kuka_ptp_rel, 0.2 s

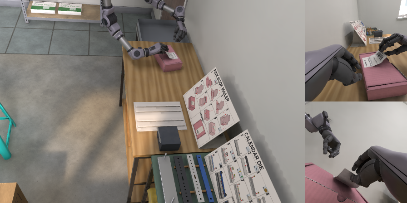R joints 2 -1 58 -61 63 49, 486 -58 921, 55 69 -47, 29 37 88, 10, tips 15 35 124, 22 59 125, 5 60 125, -11 40 66, -27 38 60. L joints 1 11 87 -118 57 148, 471 108 935, -1 -53 -85, -91 36 -21, 11, tips 15 -34 124, 22 -60 125, 5 -60 125, -11 -40 66, -27 -38 60. Torso joints 577. Base. Camera 1164 -1452 2039, -30 61 -73, 81 57 14

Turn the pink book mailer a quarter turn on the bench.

R: PTP_REL {A1 0.63, A2 0.05, A3 -2.44, A4 0.85, A5 0.90, A6 -1.77}
R: GRIP(10.0)
L: GRIP(11.6)
